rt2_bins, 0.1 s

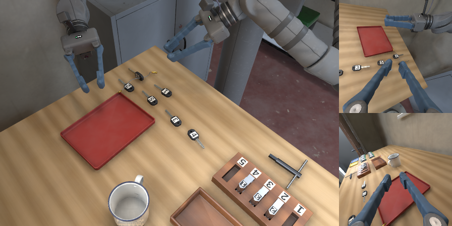R 603 -337 1032, 76 60 -24, 59 -80 -12, 24. L 425 -178 1047, 38 -70 -60, -81 -56 14, 20. Camera 1046 7 1586, -59 -18 -78, -32 95 3

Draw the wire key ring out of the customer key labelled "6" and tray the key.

0 116 131 125 121 133 140 206 128 123 123 127 130 129 214
